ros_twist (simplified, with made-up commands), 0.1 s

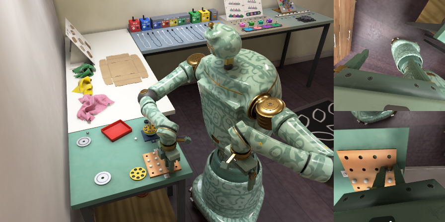R 457 57 23, 0 0 -100, 1 100 0, 23. L 313 320 136, -9 0 -100, 0 -100 0, 110. Base. Camera 843 780 924, -38 -71 -59, -87 50 -4

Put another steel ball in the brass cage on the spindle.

right_twist: {linear: {x: 0.001, y: 0.005, z: -0.006}, angular: {x: 0.00, y: 0.00, z: 0.00}}
right_gripper: {position: 0.023}
left_twist: {linear: {x: 0.000, y: 0.000, z: 0.000}, angular: {x: 0.00, y: 0.00, z: 0.00}}
left_gripper: {position: 0.110}
cmd_vel: {linear: {x: 0.000, y: 0.000}, angular: {z: 0.00}}
